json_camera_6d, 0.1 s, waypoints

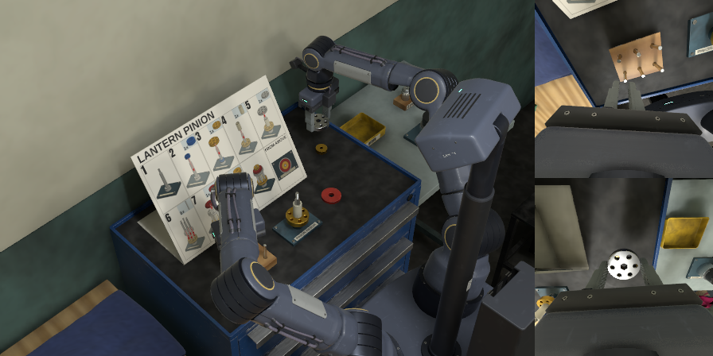R 137 -155 2094, 3 69 72, 67 -55 50, 57. L -60 179 1786, 4 69 72, 93 -29 23, 16. Base. Camera 1504, -3 -69 -72
{"right": {"position": [0.137, -0.155, 2.094], "rotation": [-0.741, -0.470, 0.480, 0.671, -0.551, 0.496], "gripper": 0.057}, "left": {"position": [-0.060, 0.179, 1.786], "rotation": [-0.370, -0.658, 0.656, 0.928, -0.291, 0.231], "gripper": 0.016}, "base": [0.000, 0.000, 0.000]}

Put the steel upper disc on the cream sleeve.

{"right": {"position": [0.132, -0.110, 2.008], "rotation": [-0.755, -0.452, 0.475, 0.655, -0.560, 0.508], "gripper": 0.047}, "left": {"position": [-0.060, 0.179, 1.786], "rotation": [-0.374, -0.654, 0.658, 0.927, -0.291, 0.238], "gripper": 0.016}, "base": [0.000, 0.001, 0.000]}
